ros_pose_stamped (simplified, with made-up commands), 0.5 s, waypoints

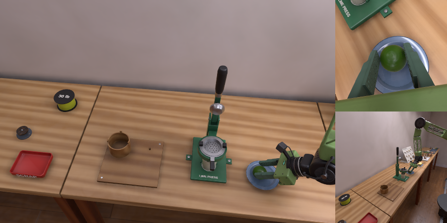R 774 -43 33, 58 41 -71, 58 -81 0, 44. Base. Camera 439 476 953, 60 -28 -75, -43 -90 -1
pose: {position: {x: 0.7742, y: -0.0427, z: 0.0335}, orientation: {x: -0.879, y: -0.284, z: -0.365, w: 0.116}}
gripper: {position: 0.0443}
base: {forward: 0.0000, left: 0.0000, turn_left: 0.000}

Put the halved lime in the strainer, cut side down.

pose: {position: {x: 0.7738, y: -0.0426, z: 0.0508}, orientation: {x: -0.877, y: -0.284, z: -0.369, w: 0.116}}
gripper: {position: 0.0441}
base: {forward: 0.0001, left: 0.0002, turn_left: 0.000}
